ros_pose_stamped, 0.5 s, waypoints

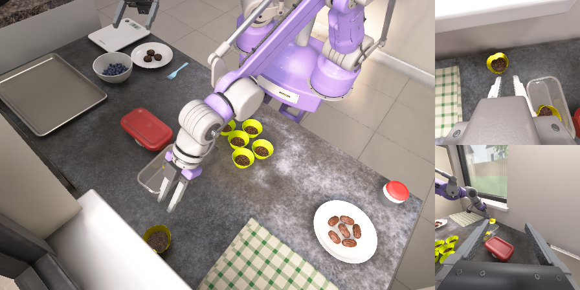R 407 -290 1053, 81 58 -12, 57 -82 -6, 80. L 659 89 859, 48 -2 -88, -5 -100 0, 25. Camera 809 326 1480, -48 -34 -81, -65 76 7
right_pose: {position: {x: 0.4066, y: -0.2905, z: 1.0533}, orientation: {x: -0.720, y: -0.206, z: -0.625, w: 0.222}}
right_gripper: {position: 0.0800}
left_pose: {position: {x: 0.6586, y: 0.0894, z: 0.8586}, orientation: {x: 0.969, y: -0.024, z: 0.245, w: 0.007}}
left_gripper: {position: 0.0252}

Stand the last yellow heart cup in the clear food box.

right_pose: {position: {x: 0.4068, y: -0.2901, z: 1.0534}, orientation: {x: -0.720, y: -0.206, z: -0.625, w: 0.223}}
left_pose: {position: {x: 0.7057, y: 0.1165, z: 0.8428}, orientation: {x: 0.968, y: -0.026, z: 0.250, w: 0.006}}
